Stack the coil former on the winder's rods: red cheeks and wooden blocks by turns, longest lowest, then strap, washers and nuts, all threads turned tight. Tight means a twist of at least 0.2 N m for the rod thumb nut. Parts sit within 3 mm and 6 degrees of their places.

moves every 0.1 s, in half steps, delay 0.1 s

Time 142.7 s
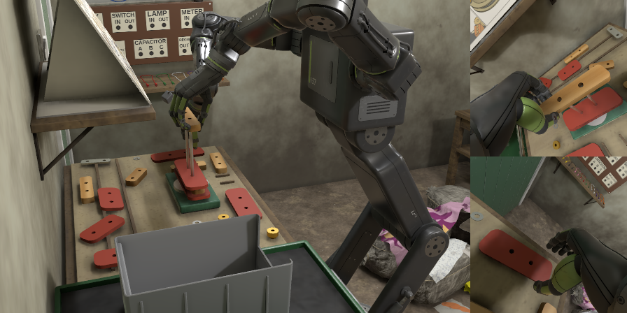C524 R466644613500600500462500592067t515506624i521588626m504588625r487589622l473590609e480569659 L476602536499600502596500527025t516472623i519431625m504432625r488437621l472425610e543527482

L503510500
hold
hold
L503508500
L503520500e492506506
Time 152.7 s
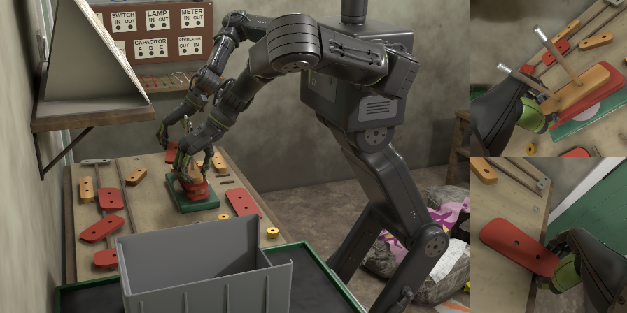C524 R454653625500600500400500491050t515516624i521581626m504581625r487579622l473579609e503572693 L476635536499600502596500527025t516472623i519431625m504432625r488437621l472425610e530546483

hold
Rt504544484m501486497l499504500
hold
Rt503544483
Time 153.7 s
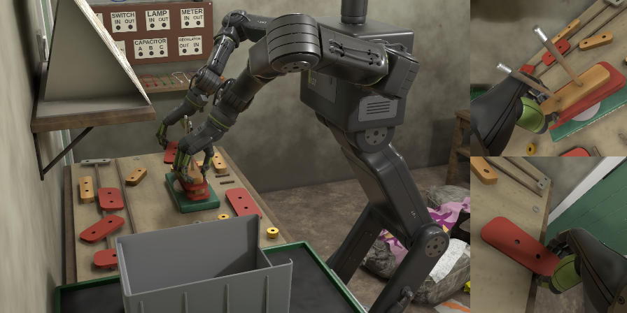C524 R454653625500600500400500491049t517517624i520581625m504581625r488578622l472587609e503572693 L476635536499600502596500527025t516472623i519431625m504432625r488437621l472425610e530546483

R505446488500498500500 Lt500502500i500498500m500498500r500498500l500498500
R506430481 L503496497t500503500i500496500m500496500r500495500l500495500
R505416467499494501500 L507484490t499511500i500489500m500489500r500487500l500489500
R508410456497492500500 L507468480500498500500t499525500i501476500m500478500r500480501l500480496
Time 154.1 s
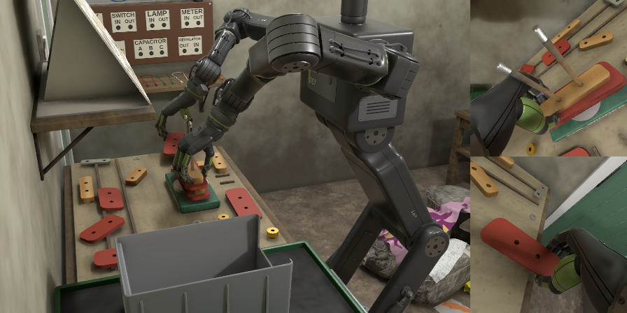C524 R454642623500600500400500491049t517517624i520581625m504581625r488578622l472587609e504570694 L476635536499600502596500527031t517475624i519429625m503429625r488435621l472423610e530546482

R511410446499490499500 L512454463500492500500t499523500i501479500m501480500r500476500l500483496
R511412443499490499500 L517450445500486500500i501488500r500483500l500492497
R511414437500490500500e471456466 L520454427500476500500i501498500r500490499l500501500e553486456
R509416436500490500500e470450459 L525462415499470499500t500501500l500502501e556502450
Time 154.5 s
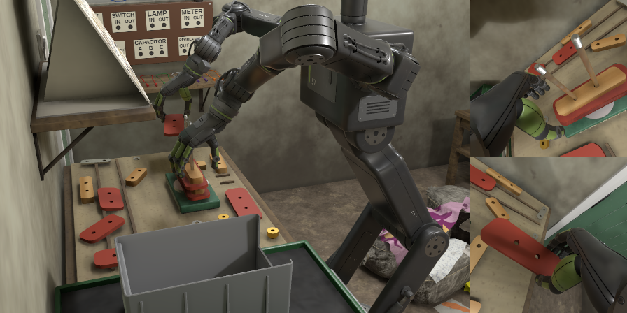C524 R456622611500600498401500483049t517517624i520581625m504581625r488578622l472587609e499561689 L479625527499600502594500534077t515499624i520406625m504407625r488409622l472404606e540541474

R511420431499490499500e469452453 L527466411499466499500l501502501
R510424429497490500500e470456449 L525470412499466499500
R512430424497490500500e469456442 L523474415499466499500l501500500e552518461
R511438419497490500500e468456434 L524476417499466499500l500499500e550526459
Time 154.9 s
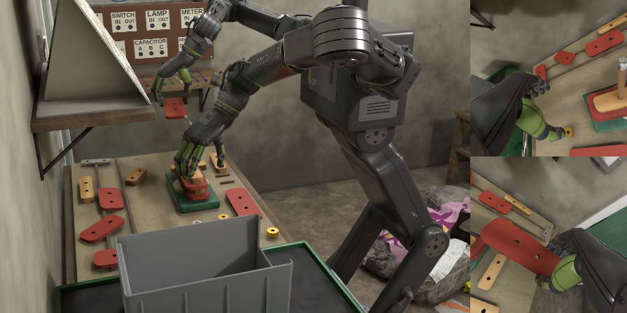C524 R458605596500600498403500475049t517517624i520581625m504581625r488578622l472587609e493551678 L484618508499600501582500557078t515500624i521407625m504407625r488406621l473407607e553542465

R511448410497490500500e468460425 L524478414499466499500e548514471
R511458405497492500500e469466418 L523478415499466499500e544502478
R511474405497492500500e470474414 L523480424499468499500e540510480
R509486406497492500500e473482414 L521480432499472499500e533522481
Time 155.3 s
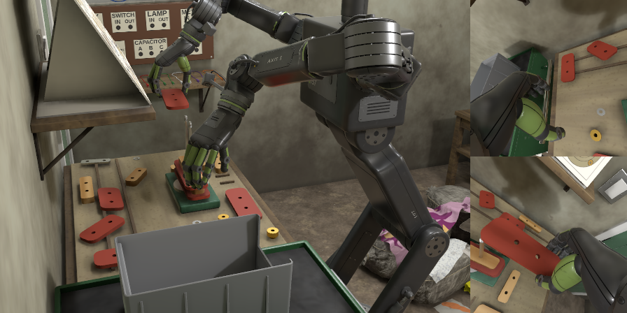C524 R459596579501600496405500470049t517517624i520581625m504581625r488578622l472587609e488544665 L488615492500600501568500573078t515500624i521407625m504407625r488406621l473406607e561544460

R510500417497494500500e479492422 L516486447499478499500e525520485
R508510434497496500500e484500437 L512490463499484501500
R504518460 L508492483499490501500
R502520483499498499500 L503494497
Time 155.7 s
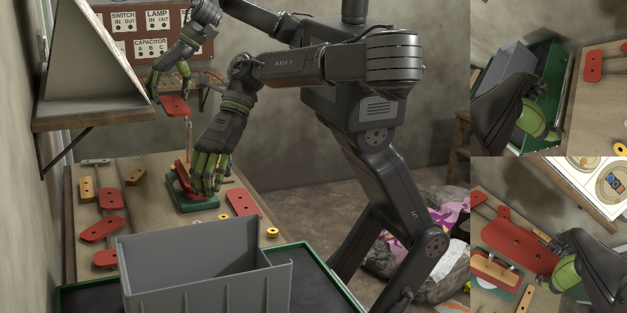C524 R461596559501600495406500465049t517517624i520581625m504581625r488578622l472587609e483542647 L492612478499600501553500585078t515500624i521407625m504407625r488406621l473406607e568548456

R500512497
R500504503
hold
R504498501499500501500
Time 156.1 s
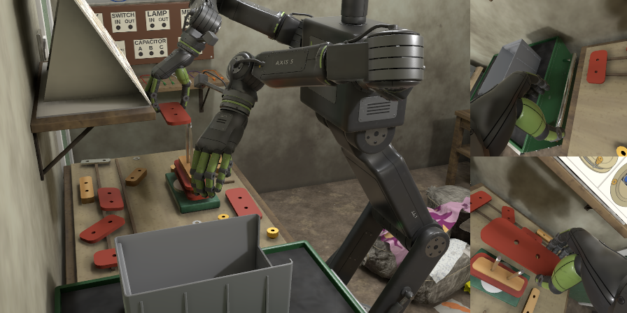C524 R461599558502600495407500464049t517517624i520581625m504581625r488578622l472587609e482543646 L491611478500600500553500585078t515500624i521407625m504407625r488406621l473406607e567548457

hold
hold
hold
hold
R500496506 L502498504
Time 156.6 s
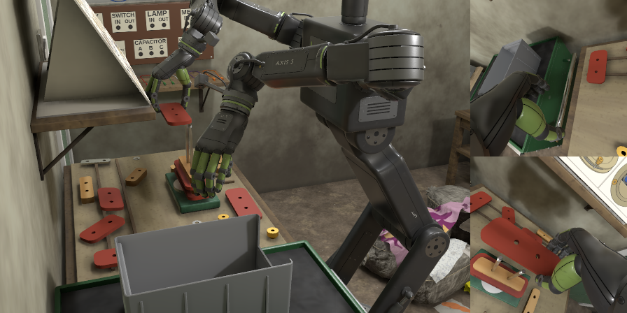C524 R461599557502600495407500464049t517517624i520581625m504581625r488578622l472587609e482543646 L491611478500600500553500585078t515500624i521407625m504407625r488406621l473406607e567548457

R500496508 L500496506
hold
hold
hold
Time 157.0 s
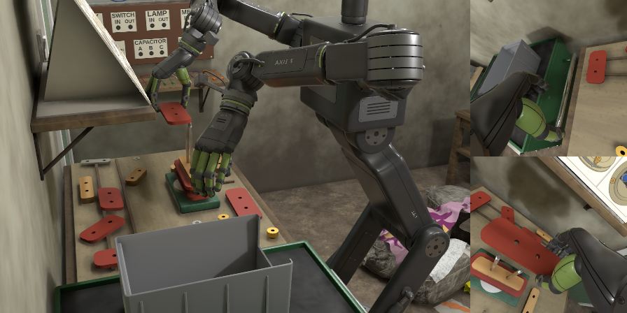C524 R461599558502600495407500464049t517517624i520581625m504581625r488578622l472587609e482543647 L491611479500600500553500585078t515500624i521407625m504407625r488406621l473406607e567548457

R511498502
R523498502501500499500
R528500501503500500500 L503498503
R531502501
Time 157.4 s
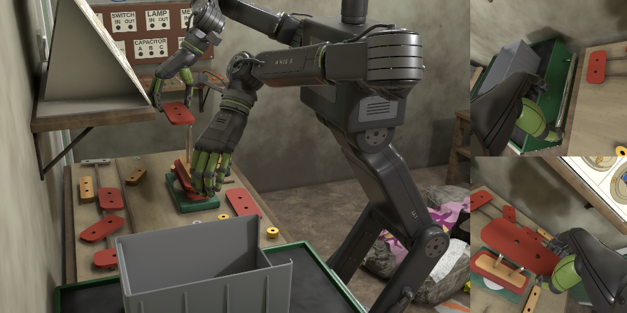C524 R464599558502600496406500465049t517517624i520581625m504581625r488578622l472587609e482543646 L491611479500600500553500585078t515500624i521407625m504407625r488406621l473406607e567548457

R527504503501500501500
R521504503
R514504502
R507504501
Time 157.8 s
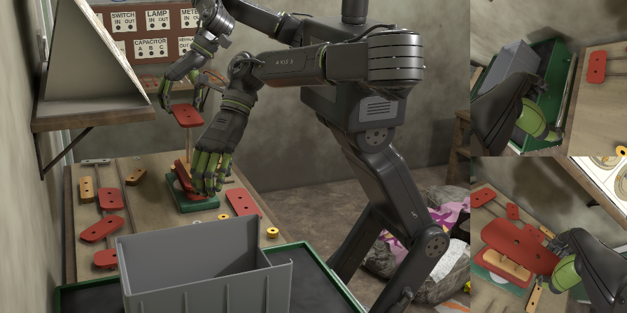C524 R469600558501600497407500464049t517517624i520581625m504581625r488578622l472587609e482542645 L491611479500600500553500585078t515500624i521407625m504407625r488406621l473406607e567548457

R503506503
R502508504
R502510504500500500500
R501512501
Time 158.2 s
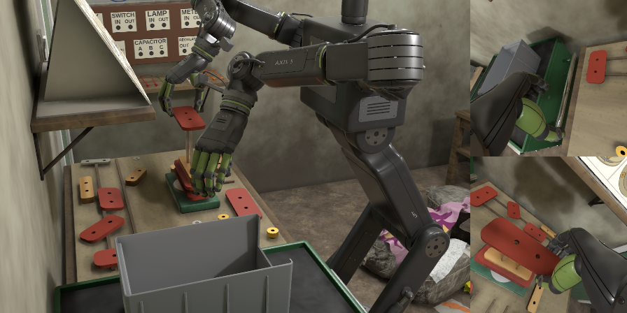C524 R469602558501600497407500465049t517517624i520581625m504581625r488578622l472587609e482543644 L491611479500600500553500585078t515500624i521407625m504407625r488406621l473406607e567548457

R501516501
R503518503e498504493
R503512503
hold
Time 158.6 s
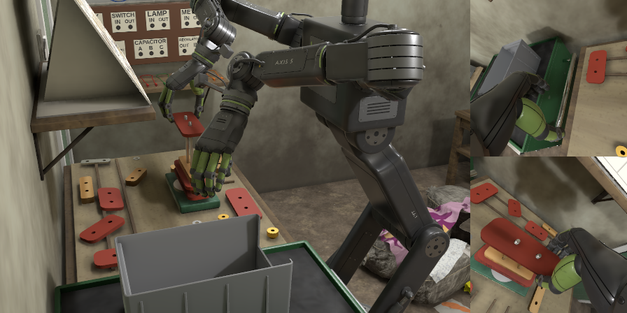C524 R469606558501600497407500464049t516517624i520581625m504581625r488578622l472587609e481544644 L491611479500600500553500585078t515500624i521407625m504407625r488406621l473406607e567548457

hold
hold
R500508503
R500522503
R502540504
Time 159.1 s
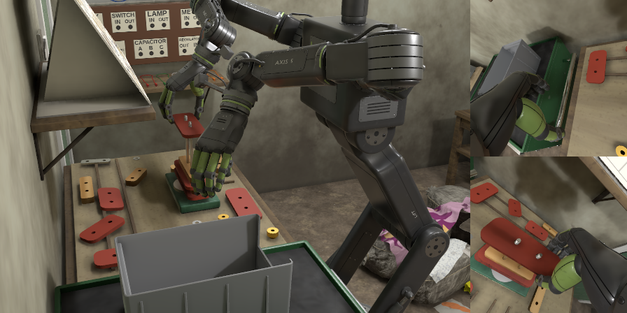C524 R469608558501600497407500465049t517517624i520581625m504581625r488578622l472587609e481546643 L491611479500600500553500585078t515500624i521407625m504407625r488406621l473406607e567548457

R502554504
R501568501
R501574501e488538486
R503568503
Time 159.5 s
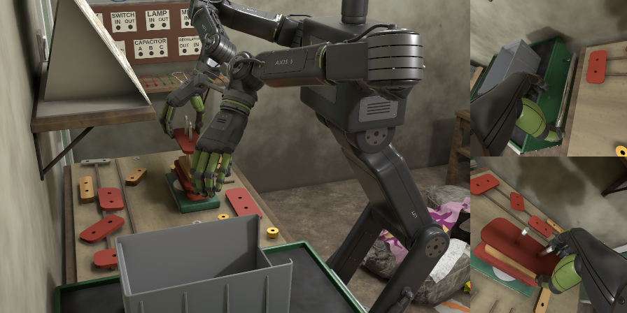C524 R469619558501600497407500464049t517517624i520581625m504581625r488578622l472587609e479551642 L491611479500600500553500585078t515500624i521407625m504407625r488406621l473406607e567548457

R503552503
R501536501
R500522503
R502512504
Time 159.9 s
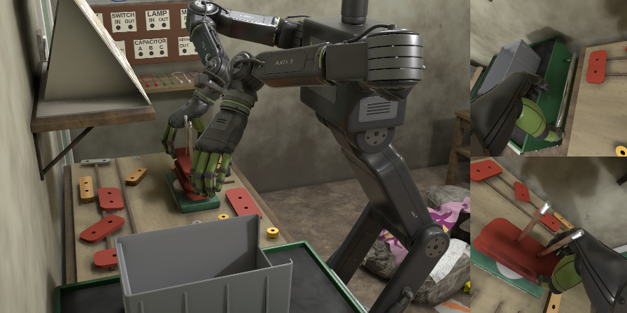C524 R469632558501600497407500464049t516517624i520581625m504581625r488578622l472587609e477559640 L491611479500600500553500585078t515500624i521407625m504407625r488406621l473406607e567548457

R500506503
hold
hold
hold
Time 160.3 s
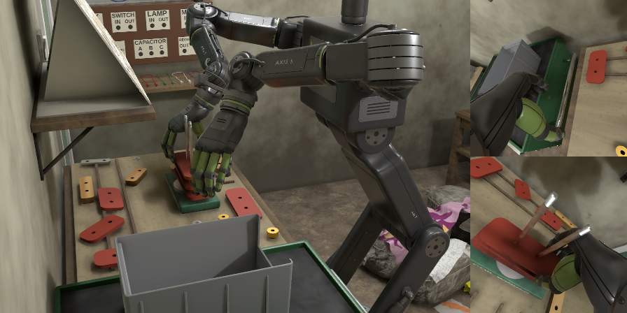C524 R469633558501600497407500465050t517516624i520581625m504581625r488578622l472587609e477560640 L491611479500600500553500585078t515500624i521407625m504407625r488406621l473406607e567548457

Rt501524495i500486499m500493499r500497500
Rt499500500i500499500m500499500r500499500
Rt500498500i500502500m500502500r500502500l500501500
Rt500496500i500504500m500504500r500504500l500502500
R503498503t500488499i500510500m500510500r500511500l500506499
Rt499489500i500509500m500509500r500508500l501503499
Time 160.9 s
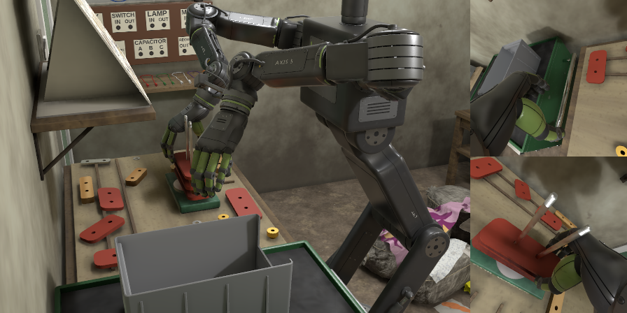C524 R469633558501600497406500465057t516512624i521585626m504584625r487581622l472589609e477559640 L491611479500600500553500585078t515500624i521407625m504407625r488406621l473406607e567548457

Rt499495500i500503500m500503500r500504500l500501500
Rt499501500i500496500m500497500l500498501
hold
Rt500502500
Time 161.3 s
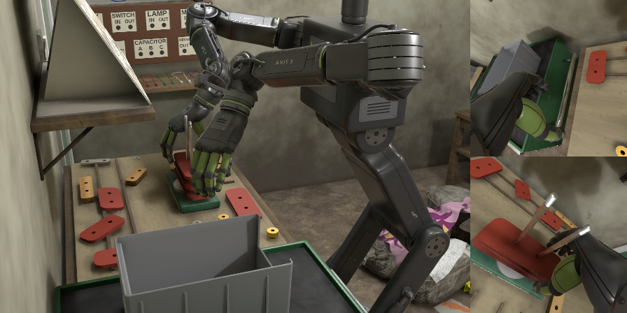C524 R469633558501600497406500465068t515505624i521588626m504588625r487587622l472591609e477560640 L491611479500600500553500585078t515500624i521407625m504407625r488406621l473406607e567548457

hold
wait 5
R497488506
R492472515
R480464519
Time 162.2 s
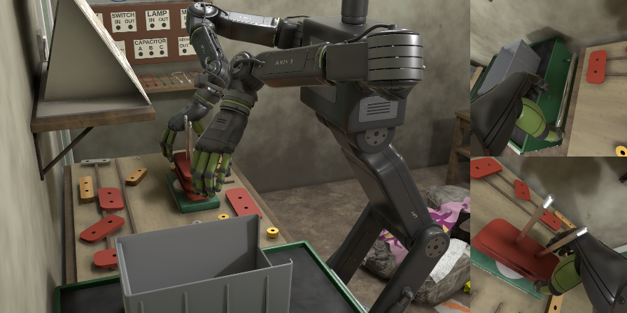C524 R468631559501600497406500465066t515506624i521587626m504587625r487587622l472590609e477558641 L491611479500600500553500585078t515500624i521407625m504407625r488406621l473406607e567548457

R464464522501500501500e507480528
R443474519500500503500e507484522
R423488514500502503500e504496517
R409502512500502503500e499512510
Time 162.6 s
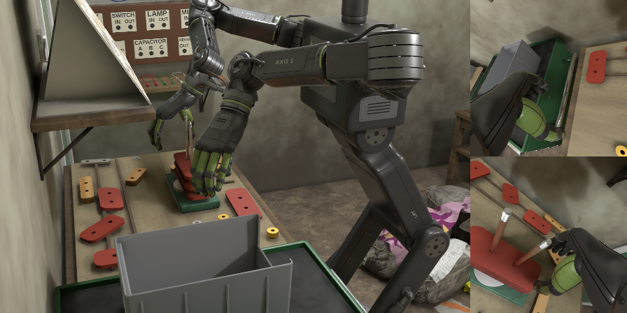C524 R456626563500600498406499465066t515506624i521587626m504587625r487587622l472590609e478555646 L491611479500600500553500585078t515500624i521407625m504407625r488406621l473406607e567548457

R404512508500502503500e496518499
R401520502499502504500e494520486
R404526499499502504500
R406528496499502504500
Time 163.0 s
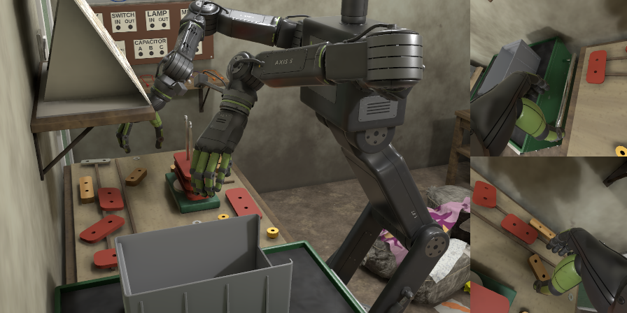C524 R435630563498600498406497466066t515506624i521587626m504587625r487587622l472590609e477560644 L491611479500600500553500585078t515500624i521407625m504407625r488406621l473406607e567548457

R406530496499502504500
R406530493499502504500e492532452
R405530492500502506500
R412528490
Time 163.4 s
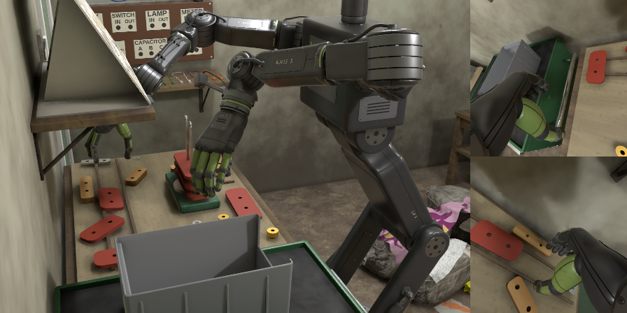C524 R414637562496600498406495468066t515506624i521587626m504587625r487587622l472590609e475567635 L491611479500600500553500585078t515500624i521407625m504407625r488406621l473406607e567547457

R426526492499502504500
R446524494
R470526497
R489520498
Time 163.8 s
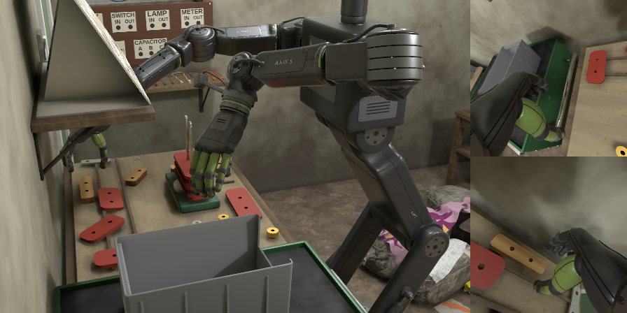C524 R401643561494600498405494468065t515506624i521587626m504587625r487587622l472590609e476575626 L491611479500600500553500585078t515500624i521407625m504407625r488406621l473406607e567547457

hold
hold
hold
hold
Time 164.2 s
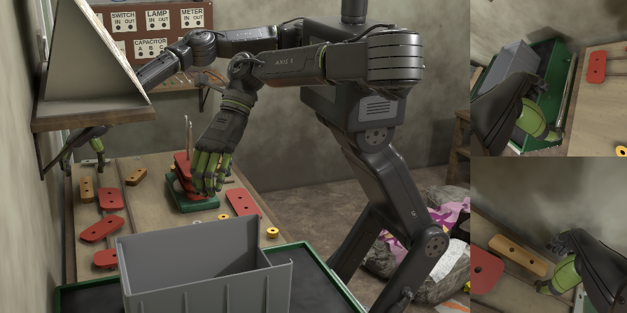C524 R400644560494600498405493469065t515506624i521587626m504587625r487587622l472590609e476576625 L491611479500600500553500585078t515500624i521407625m504407625r488406621l473406607e567547457

hold
hold
R504498501
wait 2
R503498503
hold
Rt500506500i500496500m500494500r500494500l500496500
Rt500512500i500490500m500488500r500489500l500489500
R502498504i500490500r500490500l500490500
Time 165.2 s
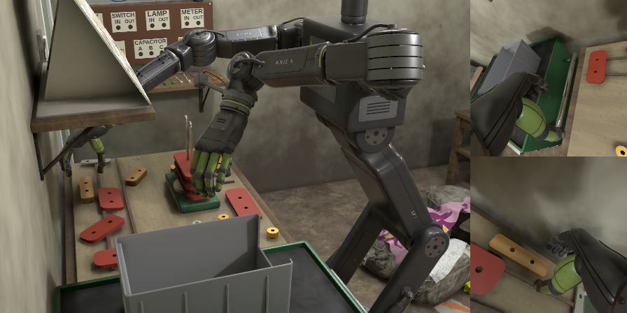C524 R400644560494600498405493469060t516509624i521585626m504584625r487584622l472586610e476576625 L491611479500600500553500585078t515500624i521407625m504407625r488406621l473406607e567547457

Rt500506500i500498500m500499500r500496500l500496500
R502498504500502500500t501521496i500490498m500495498r500498500l500498500
Rt500504499i500495499m500497499
Rt501518496i500486498m500492499
